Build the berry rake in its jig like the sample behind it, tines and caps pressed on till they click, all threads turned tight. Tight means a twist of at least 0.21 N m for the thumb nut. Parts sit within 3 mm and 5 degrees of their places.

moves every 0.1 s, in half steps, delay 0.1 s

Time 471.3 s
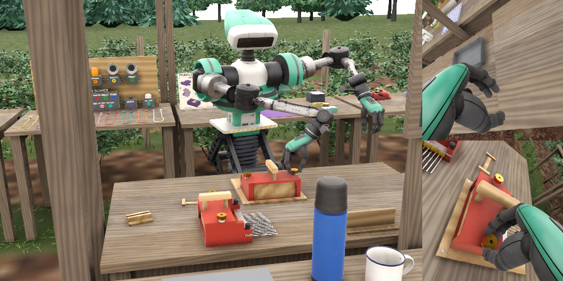C516 R574644635500600498400500500021t514529624i525565626m505566626r490543556l478542551e531584683 L666626705500600500455500589032t515477624i524430626m506430625r490460566l479461559e660561811

R498500502504410499500t500498500i500502500m500501500
R496500502502394500500t500494500i500505500m501505500r500499502l500499501e405470454
R497500504502386500500t501494500i499504500m501505500r500498503l501498503
R499500506500380500500t501495500m501503500r500498507l501498506
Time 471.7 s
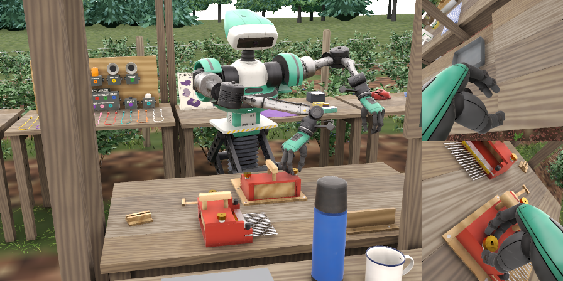C516 R573644635500600499422500437030t514524624i525569626m505570626r490542558l478541552e513578673 L666626705500600500455500589032t515477624i524430626m506430625r490460566l479461559e660561811

R499502506500380500500t501498500m501499500r500500505l500500504e396470475
R499500504500380502500t500501500r500499503l500500502
R498500502500380502500r500500502l500500502e394476491
R500498502500380500500r500500502
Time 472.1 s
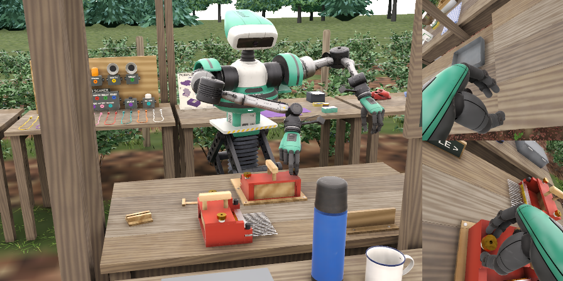C516 R573645636499600500505500400031t515523624i524570625m506569626r490541563l478540557e493573670 L666626705500600500455500589032t515477624i524430626m506430625r490460566l479461559e660561811

R500500502502380500500r500500502e406484506
R500498500502388500500r500500502l500500502
R500498500502400498500e445484509
R498502500502410498500r500499501
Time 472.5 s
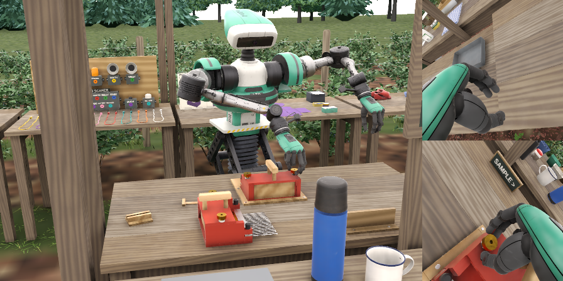C516 R573645636499600500566501425031t515524624i524570625m506569626r490541565l478540559e478571671 L666626705500600500455500589032t515477624i524430626m506430625r490460566l479461559e660561811

R500500498502418498500r500499501
R501498496500422500500
R501498496500424500500
R502498498500420500500e506556499
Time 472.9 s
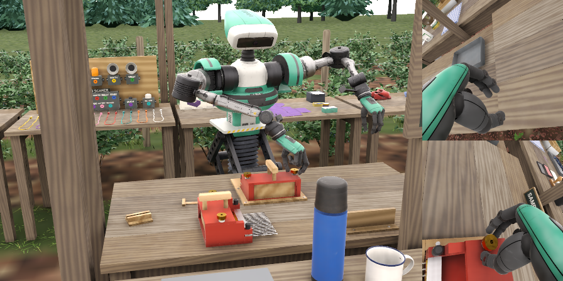C516 R573644635499600500595501470031t515524624i524570625m506569626r490540566l478540559e475573671 L666626705500600500455500589032t515477624i524430626m506430625r490460566l479461559e660561811

R500498500500416498500e522578497
R500500500502408498500
R498502498500396500500
R500500500500388500500
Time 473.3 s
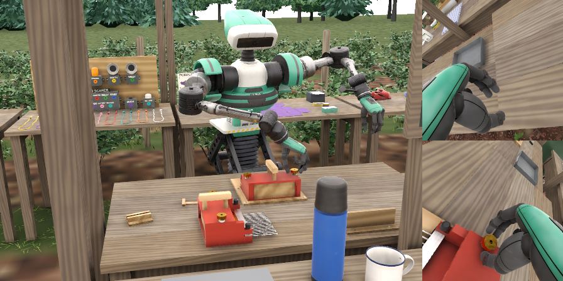C516 R573644635500600500595500531031t515524624i524570625m506569626r490540566l478540559e483586671 L666626705500600500455500589032t515477624i524430626m506430625r490460566l479461559e660561811

R502500500500392500500
R502500500500400500500
R502500500498414500500
R500498500498434500500
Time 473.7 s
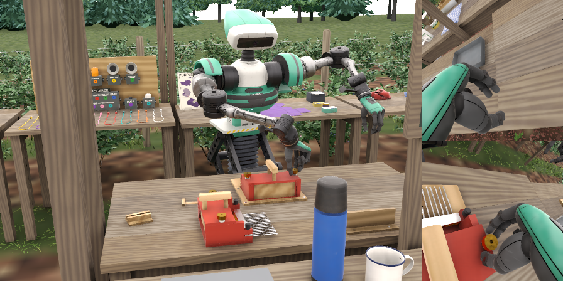C516 R573645635501600501554499584031t515524624i524570625m506569626r490540566l478540559e509587673 L666626705500600500455500589032t515477624i524430626m506430625r490460566l479461559e660561811

R500498500498452502500
R498498500498472502500
hold
R496498499
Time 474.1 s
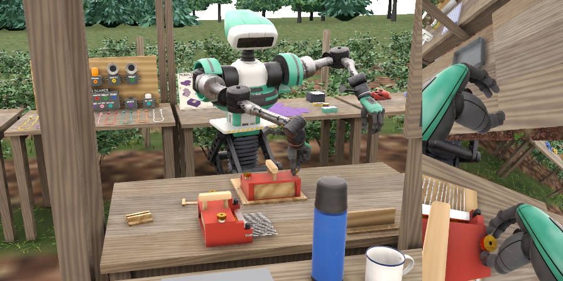C516 R573644636501600501534499594031t515524624i524570625m506569626r490540566l478540559e526585680 L666626705500600500455500589032t515477624i524430626m506430625r490460566l479461559e660561811

R498498498498498502500
hold
hold
R502500500500502502500t500502500i500497500m500496500
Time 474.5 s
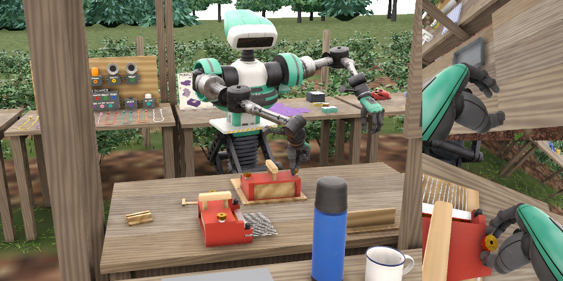C516 R573644635501600500533500594031t515524624i524570625m506569626r490540566l478540559e526585680 L666626705500600500455500589032t515477624i524430626m506430625r490460566l479461559e660561811

R500498500500504502500t500508500i500495500m500495500e489500495
Rt500509500m500494500
Rt500499500i500495500m500494500
R500500500i500495500m500499500
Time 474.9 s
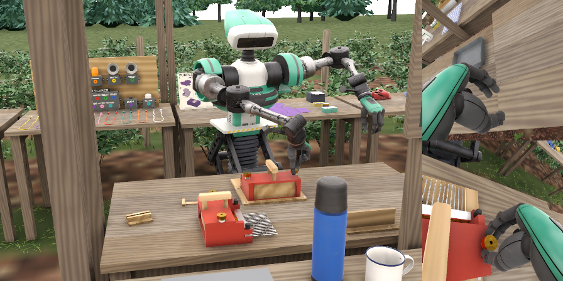C516 R573644635500600500535500594022t514528625i524565625m506565626r490540566l478540559e525585679 L666626705500600500455500589032t515477624i524430626m506430625r490460566l479461559e660561811

Rt501508498i499497499m500496498
Rt502523494i498492497m500490495r500500497l501500498
Rt504533488i498487495m499484493
Rt502526491i499489496m499487494r500500497l501501497
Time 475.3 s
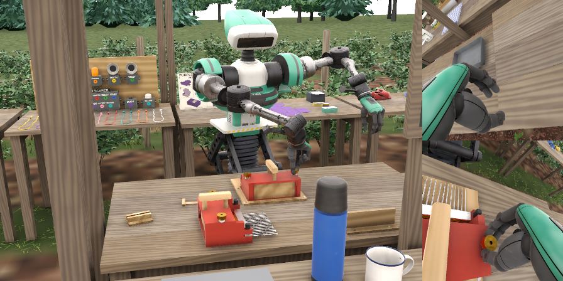C516 R573644635500600500535500594019t515529624i523563625m506564625r490540564l479540558e525585679 L666626705500600500455500589032t515477624i524430626m506430625r490460566l479461559e660561811

R500500500i498488496r500500497
Rm500486494r500500497l501500498e492500497
Rr500500497l500500498e489500495
Re492500497
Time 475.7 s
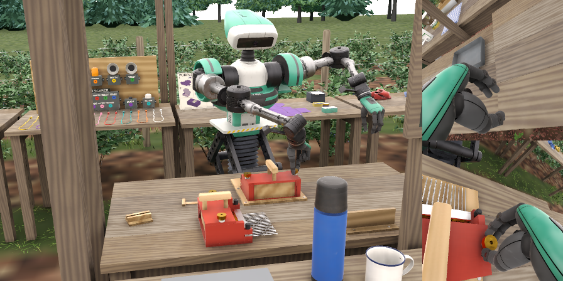C516 R573644635500600500534500594019t515530624i523562625m506564625r490540561l479540555e524585679 L666626705500600500455500589032t515477624i524430626m506430625r490460566l479461559e660561811

Rt502527490r500500497l500500498e498500502
Rt502525491l500501498e500500502
Rr500501497l500501498e500500502
Ri499489496l500501498e498500502
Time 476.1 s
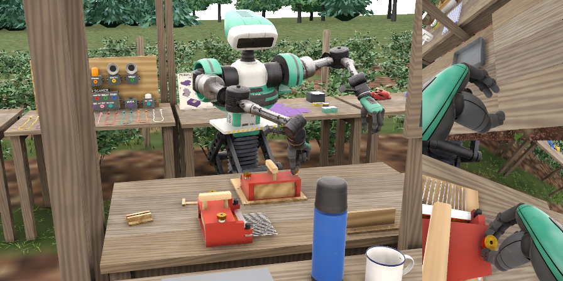C516 R573644635500600500535500594019t515530624i523563625m507564625r490540558l478541553e524585679 L666626705500600500455500589032t515477624i524430626m506430625r490460566l479461559e660561811

R500500498500508500500
R500500500500520500500r500501499
R498498500500530500500t502526490i498488496l500500499
R498498500500546500500t503531487i497486495m499483492r499502499
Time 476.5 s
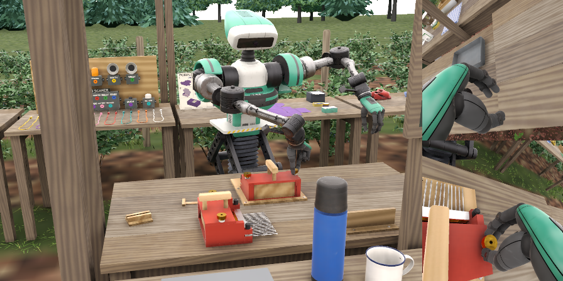C516 R573644635499600500545500589019t515530624i524562625m507564625r490541556l478542551e514585674 L666626705500600500455500589032t515477624i524430626m506430625r490460566l479461559e660561811

R498498500500570498500t504535485i497484494m498481491e375500470
R498498500498592498500t504534485
R498498500500608498500
R500500500500614498500e379480501
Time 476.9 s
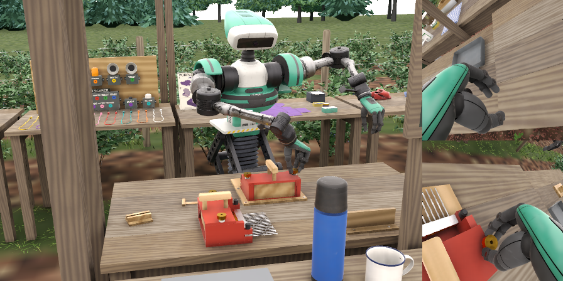C516 R573644636499600499586501551018t515531624i524562625m504564625r490543556l478542551e489585670 L666626705500600500455500589032t515477624i524430626m506430625r490460566l479461559e660561811

R502500500500608498500e410458504
R500500498500598498500
R500500498500588498500
R500500498500576498500
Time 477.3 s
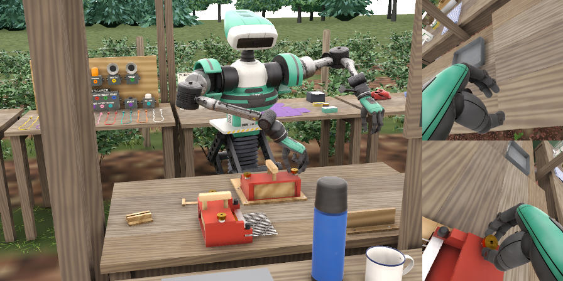C516 R573644636499600500599501485017t515531624i524562625m504563625r490543556l478542551e475576671 L666626705500600500455500589032t515477624i524430626m506430625r490460566l479461559e660561811

R500500498500568498500t502533485e498448502
R500500498500566500500t501525490i498488496m502486494
R500500498500566500500t500524491i498489496
R500500498500566500500m501486494
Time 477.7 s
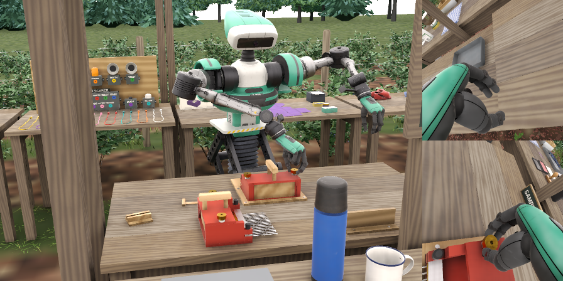C516 R573644636500600500582500443018t513530624i524562625m506564626r490543556l478542551e476568672 L666626705500600500455500589032t515477624i524430626m506430625r490460566l479461559e660561811

R498500498500566500500t502524491
R498500498500566500500
R498500498500566500500t505527490i498488496m499483493
R498500498500564500500t505530488i498487496m499482492e540500495
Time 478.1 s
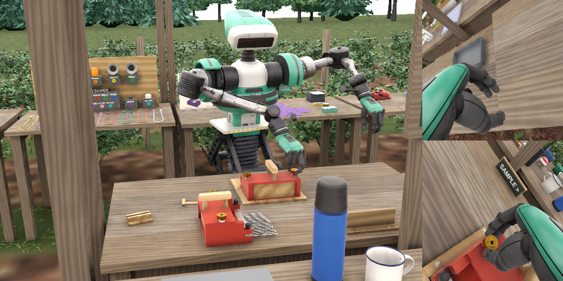C516 R573644636500600500545500411018t512530624i523562625m506565626r490543556l478542551e481569671 L666626705500600500455500589032t515477624i524430626m506430625r490460566l479461559e660561811

R498500500500564500500t506533486i498485495m499480491
R498500500500564500500t507534485
R498500500500560500500
R498500500500546500500t509534485m499479490e540498501
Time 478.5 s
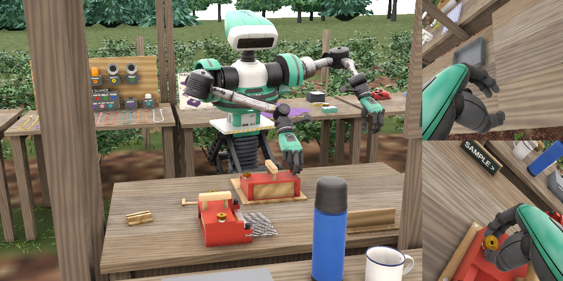C516 R573644636500600499510499400016t509531623i525560625m505565626r490543556l478542551e489570670 L666626705500600500455500589032t515477624i524430626m506430625r490460566l479461559e660561811

R498498500500532500500
R498498500502524500500t512533485i496486494
R498500500502522500500
R498498500502520502500t513531486m502482491
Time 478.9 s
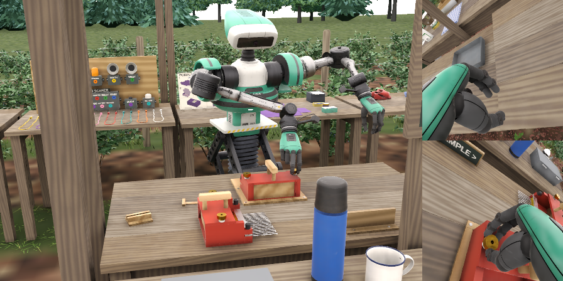C516 R573644636501600500489500401015t509532623i525561625m503563625r490543556l478541551e494570670 L666626705500600500455500589032t515477624i524430626m506430625r490460566l479461559e660561811

R498500500500498500500
hold
hold
hold
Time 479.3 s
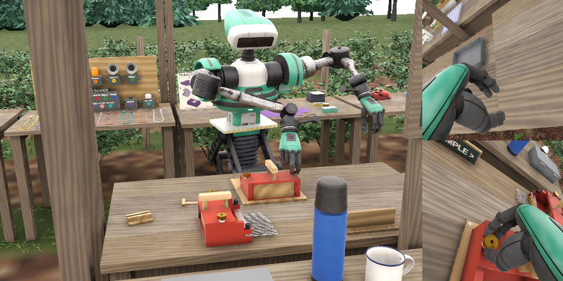C516 R573644636501600499492499400016t511532623i525562625m503563625r490543556l478541551e494570670 L666626705500600500455500589032t515477624i524430626m506430625r490460566l479461559e660561811

hold
R500498500500514500500t511532485i496483493
R500498500500528500500
R500500500500534500500
R500500500500532500500
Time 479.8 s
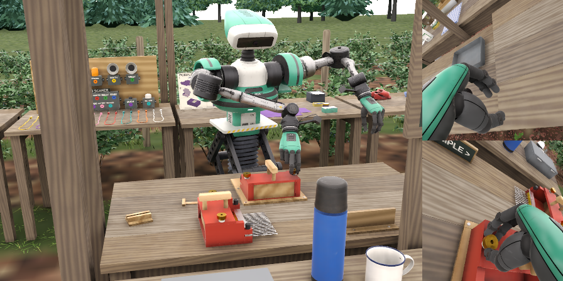C516 R573644636501600499480499402016t511532623i525562625m503563625r490543556l478541551e497571670 L666626705500600500455500589032t515477624i524430626m506430625r490460566l479461559e660561811

R500498502500522500500t512533485m502481491
hold
hold
hold
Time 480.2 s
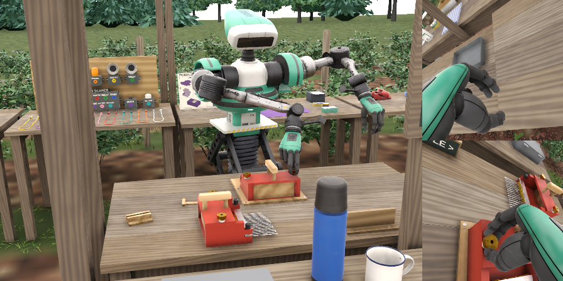C516 R573644636500600499469499405016t511532623i525561625m505564626r490543556l478541551e500572671 L666626705500600500455500589032t515477624i524430626m506430625r490460566l479461559e660561811

hold
R500500500502510500500t513532486m500481491e512494502
R500500500502520500500
R500500502500524500500
